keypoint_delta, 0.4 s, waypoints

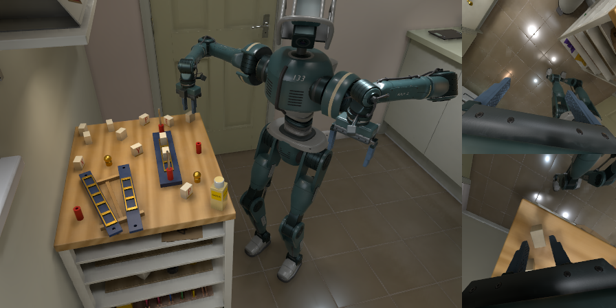R -176 799 1380, 0 100 0, 82 0 -58, 41. L 375 636 840, 0 100 0, -73 0 68, 110. Base. Camera 1845, 1 61 79, 100 -2 0

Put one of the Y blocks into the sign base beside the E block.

R500533500503501498496501504 L500500500 B500500500
